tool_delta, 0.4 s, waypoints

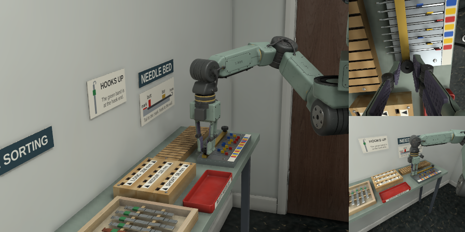R 85 466 1246, 0 100 0, 89 0 -46, 23. Base. Camera 523, -1 28 96, 100 3 0

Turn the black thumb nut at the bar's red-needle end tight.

R501500499500500499515 B500500500
